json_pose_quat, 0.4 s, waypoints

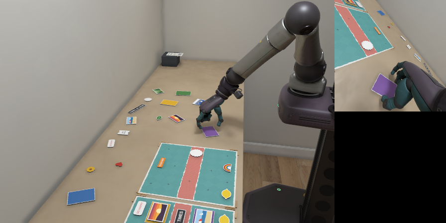R 416 194 816, -4 -2 -100, 85 53 -4, 43, tips 15 7 120, 15 87 120, 6 43 74, -10 40 66, -21 39 59. Base. Camera 169 1287 1439, 33 -83 -45, -93 -37 -2
{"arm": {"position": [0.416, 0.194, 0.816], "rotation": [0.010, -0.484, -0.875, 0.019], "gripper": 0.043, "thumb": [0.015, 0.007, 0.120], "index": [0.015, 0.087, 0.120], "middle": [0.006, 0.043, 0.074], "ring": [-0.010, 0.040, 0.066], "little": [-0.021, 0.039, 0.059]}, "base": [0.000, 0.000, 0.000]}

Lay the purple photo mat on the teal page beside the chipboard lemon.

{"arm": {"position": [0.417, 0.189, 0.802], "rotation": [0.010, -0.481, -0.876, 0.020], "thumb": [0.015, 0.007, 0.119]}}
